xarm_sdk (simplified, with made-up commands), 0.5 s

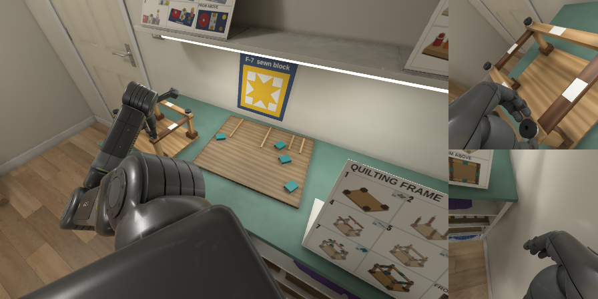R 276 -377 204, -25 4 -97, 95 -16 -26, 96, tips 15 -12 123, 21 106 124, 4 106 125, -13 107 122, -28 104 102. L 30 663 172, 0 0 -100, 18 -98 0, 32, tips 15 -23 125, 24 -70 125, 6 -70 126, -10 -40 66, -21 -39 59. Base. Head 62 46. Camera 26 71 618, 33 62 -72, 88 -47 0
right.set_servo_cartesian([276.4, -376.6, 204.0, -165.2, -0.1, 80.3])
right.set_gripper_position(850)
right.move_thumb(15.0, -12.1, 123.1)
right.move_index(21.1, 105.7, 124.2)
right.move_middle(4.0, 106.3, 125.3)
right.move_ring(-12.5, 106.7, 121.6)
right.move_little(-28.1, 104.4, 102.2)
left.set_servo_cartesian([30.2, 662.6, 171.8, -179.8, 0.0, 10.2])
left.set_gripper_position(286)
left.move_thumb(15.1, -22.9, 124.7)
left.move_index(23.7, -70.1, 125.4)
left.move_middle(6.0, -70.5, 125.7)
left.move_ring(-9.6, -40.4, 66.0)
left.move_little(-21.5, -39.1, 59.1)
base.move(0.0, 0.0, 0.0)
head.move(62.0, 45.8)

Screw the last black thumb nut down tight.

right.set_servo_cartesian([276.8, -376.3, 204.0, -165.1, -0.1, 80.3])
left.set_servo_cartesian([31.0, 661.4, 170.5, -180.0, 0.0, -3.4])
left.set_gripper_position(63)
left.move_thumb(15.2, -27.4, 123.8)
left.move_index(23.7, -61.0, 125.5)
left.move_middle(6.0, -64.9, 125.9)
left.move_ring(-9.8, -40.5, 65.5)
left.move_little(-21.3, -39.3, 59.2)
